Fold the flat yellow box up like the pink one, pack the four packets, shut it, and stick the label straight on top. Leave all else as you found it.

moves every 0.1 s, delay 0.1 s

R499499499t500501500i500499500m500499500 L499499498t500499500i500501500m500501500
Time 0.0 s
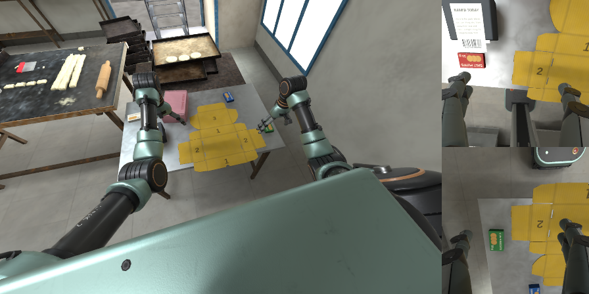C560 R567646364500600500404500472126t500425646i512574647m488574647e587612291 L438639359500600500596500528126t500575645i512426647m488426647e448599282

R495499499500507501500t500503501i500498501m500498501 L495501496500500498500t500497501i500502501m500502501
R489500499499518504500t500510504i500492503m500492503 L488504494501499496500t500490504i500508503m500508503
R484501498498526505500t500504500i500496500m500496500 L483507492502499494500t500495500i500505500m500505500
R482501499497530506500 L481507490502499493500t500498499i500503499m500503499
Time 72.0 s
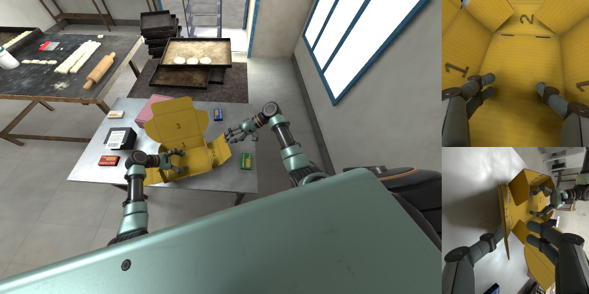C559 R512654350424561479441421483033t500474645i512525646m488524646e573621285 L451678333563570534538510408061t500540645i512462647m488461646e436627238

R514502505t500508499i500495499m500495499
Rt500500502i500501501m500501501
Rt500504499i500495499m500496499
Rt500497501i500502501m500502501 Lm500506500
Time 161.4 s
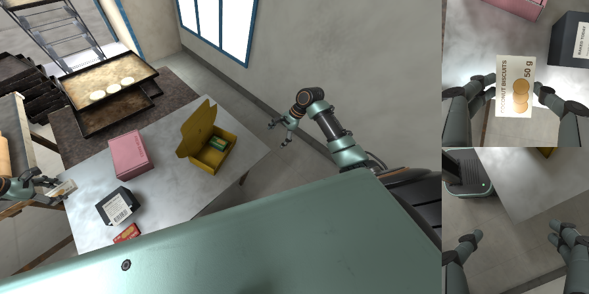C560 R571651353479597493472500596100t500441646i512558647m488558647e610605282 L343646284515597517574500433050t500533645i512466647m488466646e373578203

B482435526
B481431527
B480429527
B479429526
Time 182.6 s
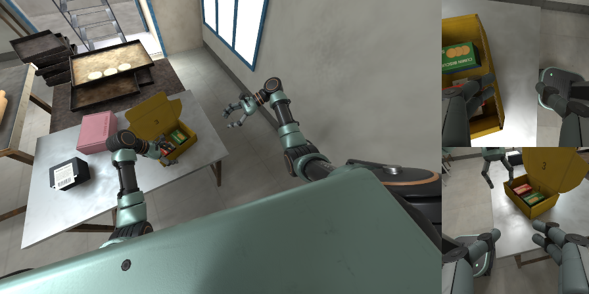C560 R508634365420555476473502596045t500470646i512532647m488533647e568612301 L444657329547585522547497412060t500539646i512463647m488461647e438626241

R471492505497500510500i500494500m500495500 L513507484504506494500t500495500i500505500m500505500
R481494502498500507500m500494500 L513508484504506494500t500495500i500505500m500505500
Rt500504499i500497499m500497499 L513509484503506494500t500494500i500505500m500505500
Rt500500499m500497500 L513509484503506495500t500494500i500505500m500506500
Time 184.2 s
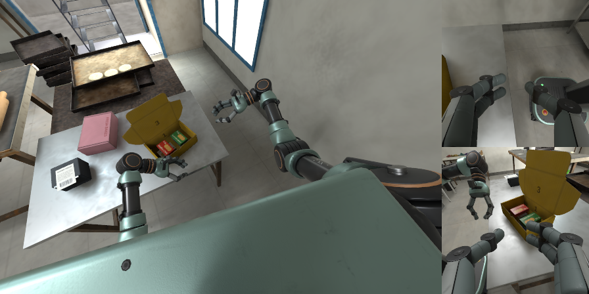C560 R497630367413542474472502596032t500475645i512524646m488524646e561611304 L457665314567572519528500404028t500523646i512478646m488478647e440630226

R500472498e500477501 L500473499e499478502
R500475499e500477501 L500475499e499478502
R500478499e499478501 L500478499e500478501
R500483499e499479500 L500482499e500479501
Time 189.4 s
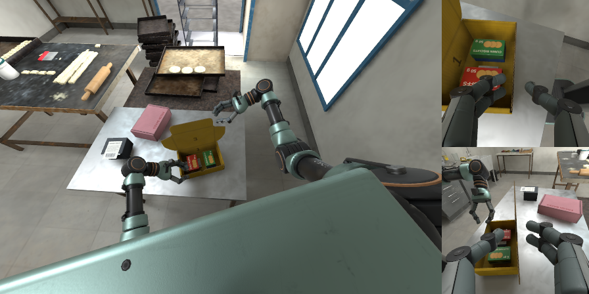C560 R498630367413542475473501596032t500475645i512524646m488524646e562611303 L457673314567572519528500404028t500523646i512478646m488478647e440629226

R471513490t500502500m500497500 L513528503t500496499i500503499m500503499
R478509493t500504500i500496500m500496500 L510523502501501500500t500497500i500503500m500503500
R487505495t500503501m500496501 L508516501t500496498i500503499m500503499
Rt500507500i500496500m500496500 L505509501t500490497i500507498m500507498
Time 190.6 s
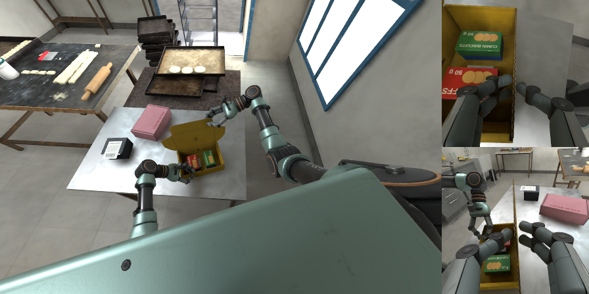C560 R487636364413543475474502596008t500487644i512513646m488512646e555613300 L463686316567572518526500403005t500510642i512487645m488488645e445628230

Rt500502500i500499500m500498500 Lt500500501i500501500m500501500
Rt500509496i500493497m500493497 L500499500t500499500i500502500m500501500
Rt500501500i500499500m500499500 Lt500496499i500504499m500504499
Rt500505498i500495498m500495498 Lt500498500i500503500m500503500
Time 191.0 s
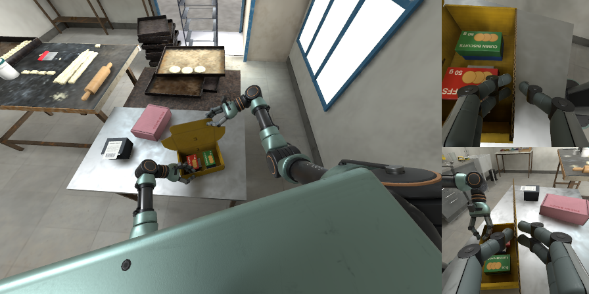C560 R487636364413543475474502596002t500491644i512510645m488509646e555613300 L463686316567572518526500403010t500514645i512486646m488487646e445628230

Rt500511495i500491497m500490496 Lt500496499i500503499m500503499
Rt500517491i500486494m500485493 Lt500500501i500501501m500501501
Ri500488495 Lt500496499i500504499m500504499
R501499497502500501500i500488495m500486494 Lt500499501i500502501m500502501
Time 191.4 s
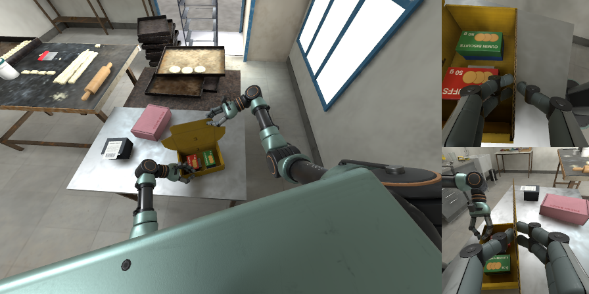C560 R487636364413543475474502596000t500493643i512508645m488508645e555613300 L463685316567572518526500403004t500511645i512489646m488489646e445628230

R502500493515500505500t500516492 L500499500t500497500
R504501487529500508500 Lt500501500
R505503483539500510500t500516491i500487494 L500499499t500493496i500506497m500506497
R505506483542500511500 Lt500485492i500512494m500512494
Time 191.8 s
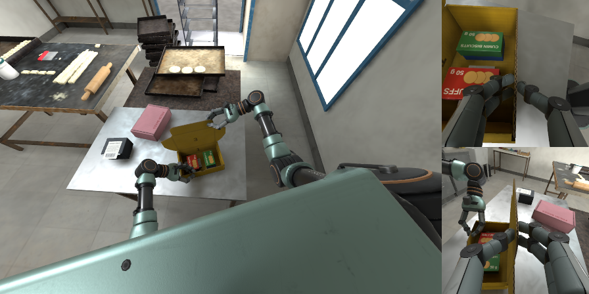C560 R488636362410541484474482595000t500493643i512508645m488506645e558617293 L463685316567572518526500403002t500510645i512491647m488491647e445628230

R504510484545499512500i500484493m500489495 Lt500481490i500516492m500516492
R504513486544499512500
R503516489542500511500t500515492i500480491m500490495 Li500516492m500516492
R502519491541501511500
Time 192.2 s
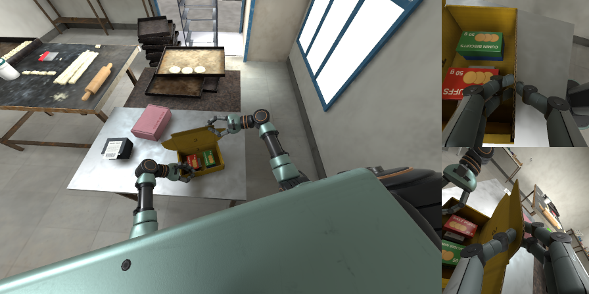C560 R489638356404526507484423561000t500494642i512513646m488505645e565625277 L463686317567572519526501403000t500507644i512492646m488492646e444628231

R501520494540501510500
R501520496538500509500
R500519498537500509500
R500518499537500509500t500513493m500487494
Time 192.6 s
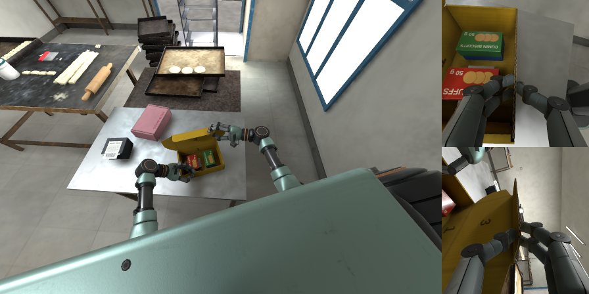C560 R490644354401504516497401511000t500494643i512510646m488507645e566627269 L463686317567572518526501403000t500507644i512492646m488492646e444628231

R500517501536501509500
R499515503534501509500
R499513504532500508500
R498512504530500507500
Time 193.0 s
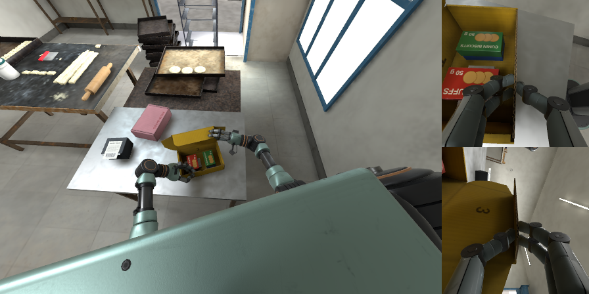C560 R489649355402483514511407464000t500494643i512509645m488507645e562626274 L463686317567572519526501403000t500507644i512492646m488492646e444628231

R499510504524500506500
R499507503517500504500
R500501500502500500500
R501497496489500496500
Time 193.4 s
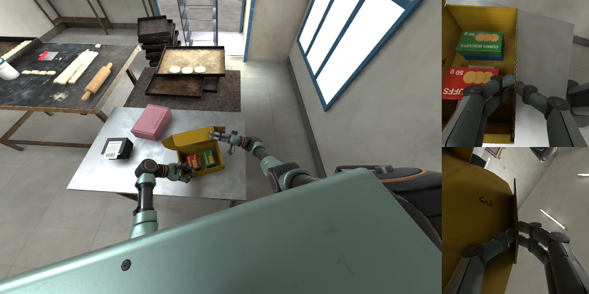C560 R489652356404473507517423439000t500494643i512509645m488507645e556621288 L463686317567572518526500403000t500507644i512492646m488492646e445628230

R502494494482500494500
R502493494479500494500
R501490495473500492500
R501488495467500491500
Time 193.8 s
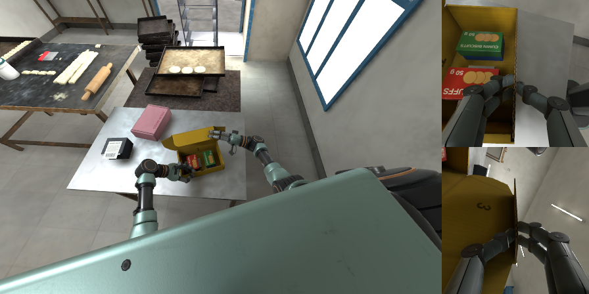C560 R489650355402482513511409460000t500494643i512509645m488507645e560625278 L463686317567572519526501403000t500507644i512492646m488492646e444628230

R501486496464500490500
R500485498462500489500
R500487499469501491500
R500492500483501495500
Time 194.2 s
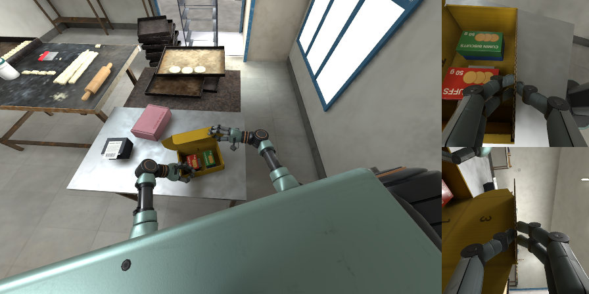C560 R490646354401502516499400503000t500493643i512508645m488507645e565627269 L463686317567572518526500403000t500507644i512492646m488492646e444628230

R500498499494500499500
hold
hold
R500498499498500499500t500508496i500491496m500492497 Lt500490495i500509496m500509496
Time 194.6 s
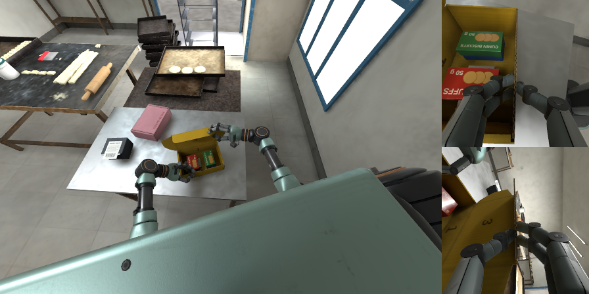C560 R490644354402508516495402519000t500493643i512508645m488507645e566627268 L463686317567572518526500403000t500507644i512492646m488492646e445628230

R500497500495500498500t500501500i500499500m500499500 L500499498t500499500i500501500m500501500
R500496500493500498500t500499500i500501500m500501500 Lt500501500i500499500m500499500
R500496499492500498500 L500499497
R503496499493500498500t500499499i500501499m500501499 L499497497t500501499i500499499m500499499
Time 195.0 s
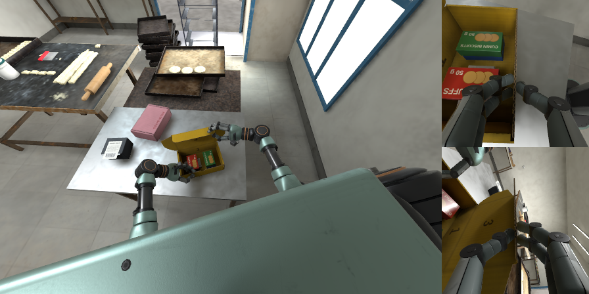C560 R490643354402511516493404526001t500491644i512510646m488509646e566627268 L463685316567572518526501403001t500508644i512490647m488490647e444628230

R508495498494500498500t500498500i500502500m500502500 L497492496t500500499i500501499m500501499
R520494497494500498500t500487501i500512500m500513500 L491480496t500508501i500493500m500492500
R530493496492500498500t500485502i500514501m500514501 L484468497t500506501i500494500m500494500
R531496502486501494500i500510501 L476458506500500499500t500512501i500489500m500488500
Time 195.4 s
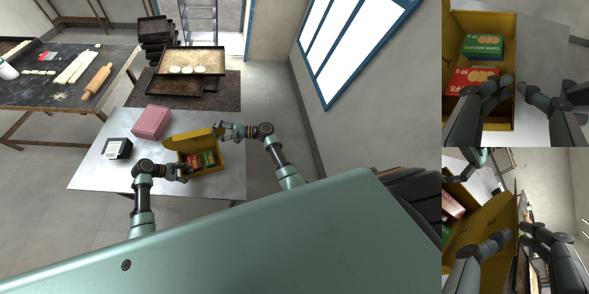C560 R495642353402516514490407535015t500484644i512516646m488516646e570626268 L461680315567572519526501403008t500512644i512487646m488487646e444629228

R526500509477503490500 L469452516500500498500t500505501i500496501m500496501
R518505516471504486500i500502500 L463451526500500497500t500507501i500494501m500494501
R512508518469504484500t500499500i500501500 L461453530500500496500t500505500
R510509519468505483500 L460455533500500496500t500504500m500497500
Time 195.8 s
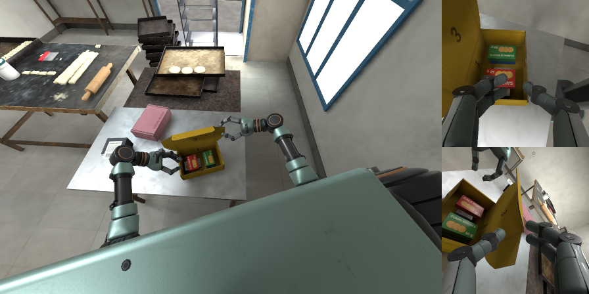C560 R505643358407534510479426563030t500476645i512523646m488523647e578623274 L448661323569570519526500404025t500521645i512479647m488479647e432627234

R511508519467505483500 L458458534501500496500t500503500i500498500
R512508518467505484500 L456468535501500497500
R512509518468505484500 L456482535501500497500
R511509517470505485500 L464501530500500497500
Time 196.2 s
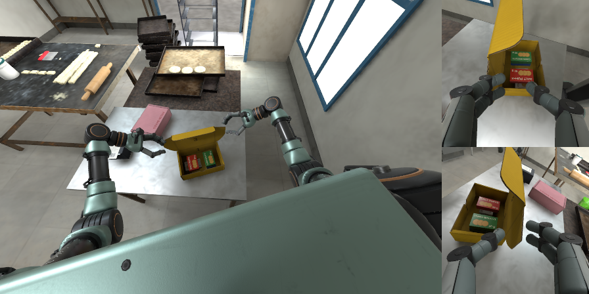C560 R510648365417556494472468590031t500475645i512524646m488524647e574618288 L431647337572566519526499403031t500525645i512477647m488477647e417618250

R509507516473504486500 L473515522
R505504509484502491500 L486516510500499499500
L495507502501499500500
hold
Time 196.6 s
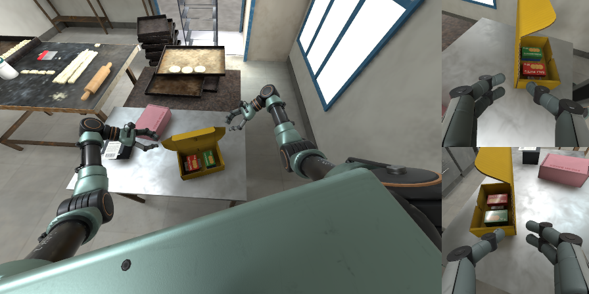C560 R514651370426564478474502596031t500475645i512524646m488524647e566610302 L421651345575564519526498404031t500525645i512477647m488477647e411609260

hold
hold
hold
R499500501
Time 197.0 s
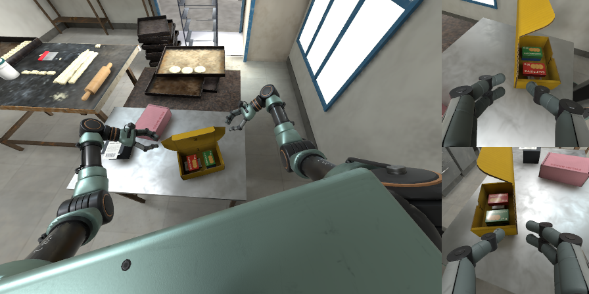C560 R513651370427564479474502596031t500475645i512524646m488524647e566610304 L421651345574564520527499404031t500525645i512477647m488477647e410609261

R500500500 L501500500
L501499499
hold
hold
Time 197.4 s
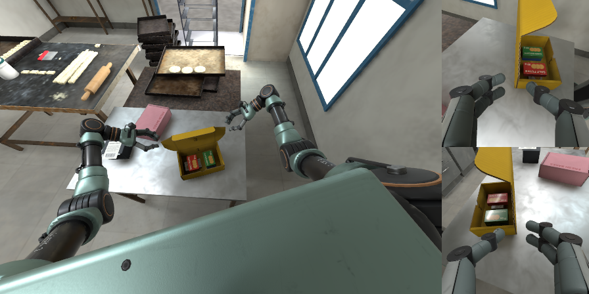C560 R514651370427564479474502596031t500475645i512524646m488524647e566610303 L421651345574564519527499404031t500525645i512477647m488477647e411609261

R500499499
R494504497t500502500i500499500m500499500 L506504499t500498499i500502499m500502499
R484512494501499501500t500505499i500496499m500496499 L516512500502500501500t500495499i500505499m500505499
R479517491502499501500t500505500i500495500m500495500 L522517500t500496500i500505500m500505500
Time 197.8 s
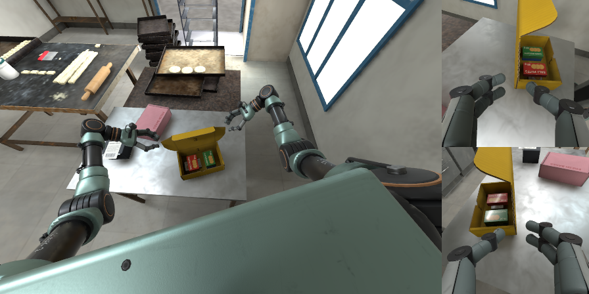C560 R512652370427564479474501596030t500476645i512523646m488523647e565610303 L423652345574564520527499404029t500524645i512478647m488478646e411609261

R481515492t500504500 L520516501t500497501
R487510494t500504501i500496501m500496501 L513510501t500497501i500504500m500504500
Rt500504500i500496500m500495500 L506504500500499500500t500496500i500504500m500504500
R499501498t500501500i500499500m500498500 Lt500499500i500501500m500501500
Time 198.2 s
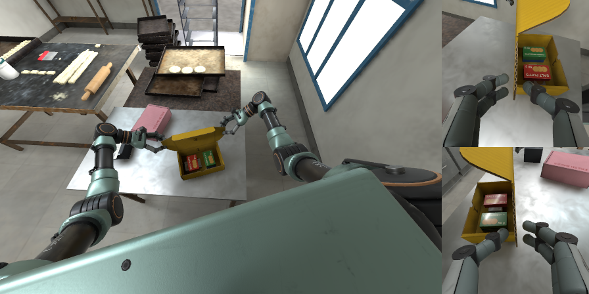C560 R505658368426564479473500596019t500482646i512518647m488518647e561612301 L429658346574564521527500404019t500519646i512483647m488483646e416612260

Rt500505498i500496498m500495498 L500499499t500495498i500504499m500504499
Rt500502499i500498499m500498499 Lt500499500i500501500m500501500
Rt500505498i500496499m500496499 Lt500495499i500504499m500504499
Rt500507498i500494499m500494499 Lt500492498i500506498m500506498
Rt500508497i500494498m500494498 Lt500500501i500501500m500501500
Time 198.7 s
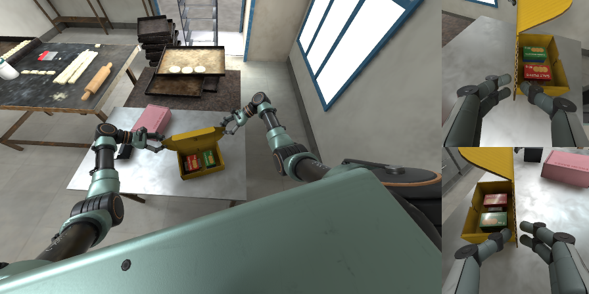C560 R505658368426564479473500596009t500487644i512514645m488513645e560612301 L430658346574564521527500404010t500514644i512487646m488487646e416613260

Rt500496502i500503501m500502501 Lt500498500i500502500m500502500
Rt500498502i500501501m500501501 Lt500502501i500498501m500498501
Rt500502500i500498500m500497500 Lt500496499i500502500m500502500
Rt500508497i500494498m500494498 Lt500499500i500500501m500499500
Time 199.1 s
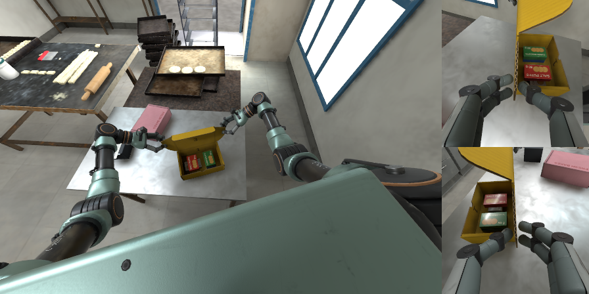C560 R505658368426564479473500596006t500488644i512512645m488511646e560612301 L430658346574564521527500404006t500512645i512489646m488489646e416613260

Rt500498501i500500501m500501501 Lt500496499i500503499m500503499
Rt500498501i500502501m500501500 Lt500502501i500499501m500499501
Rt500502499i500499500m500498499
Rt500498501i500501501m500502501
Rt500502501i500497501m500498501 Lt500497501i500505500m500504500
Rt500497502 Lm500505500
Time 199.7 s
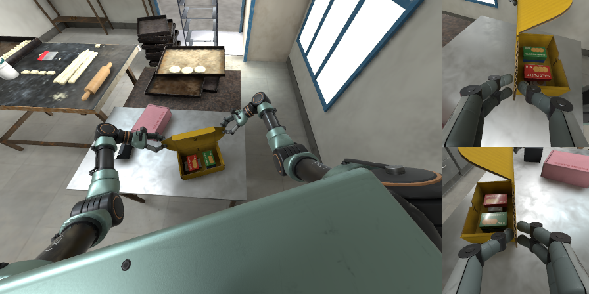C560 R505658368426564479473500596003t500490644i512511646m488510646e560612301 L430658346574564521527500404006t500512645i512489647m488488647e416613260

Ri500496500m500496500 Lt500495500i500506500m500505500
Ri500495500m500495500 Lt500499500i500501500m500505500
Rt500503499i500499499m500499499 Lt500496498i500503498m500502499
Rt500507497i500497498m500497498 Lt500491496i500506497m500505497
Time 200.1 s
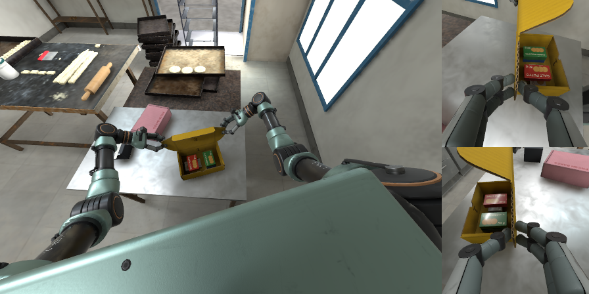C560 R505658368426564479473500596002t500488646i512507647m488507647e561612301 L429658346574564521527500404000t500510646i512492647m488493647e416613260

Rt500511496i500494497m500495497 Lt500488494i500508496m500507496
Rt500510496i500493497m500493497
R501499497499504500500i500492497 L501499496499496499500i500509497
R502499492496511499500m500492497 L503499491497488498500
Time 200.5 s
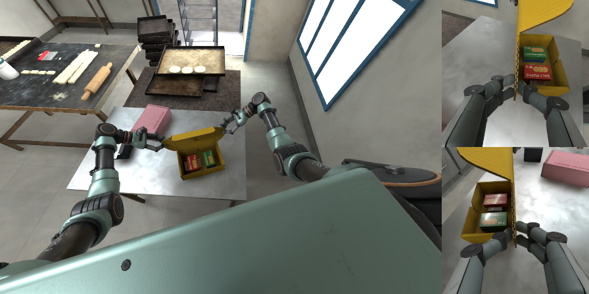C560 R505658368426564480473500596000t500491645i512507646m488507646e560612301 L430658346574564521528500404000t500508645i512493646m488493646e417613260

R502499485493522499500 L507499486494478497500m500508497
R500499477490532501500 L512499481491468494500
R496500473488539503500 L517500479491461491500
R491500472487542506500 L523500481492458488500
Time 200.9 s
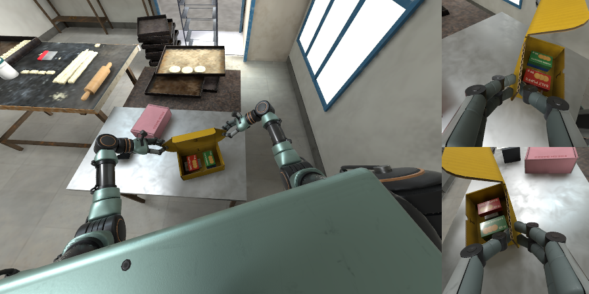C560 R506658362423564499507510599000t500491645i512505646m488508646e567620288 L432658341566564540559489420000t500508645i512494647m488491647e419620245

R485500475488542509500 L526500487495458486500i500507497m500510496
R480500479489543512500 L528500493497457484500
R479502482495540513500 L527502495502461486500
R483505482503532513500 L524505493510468491500
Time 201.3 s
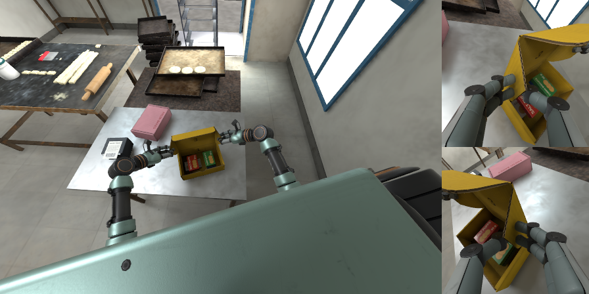C560 R501659356425558531553527580000t500490646i512506646m488506646e568628261 L439659338548558566588473460000t500509646i512493647m488493646e433628223

R489508481510522511500t500512495i500493498m500494498 L519508489515477496500m500507497
R495513480515513509500 L514513485517487500500
R500516480517506506500 L510515484518495503500
R502518481516503505500 L508518483516498505500
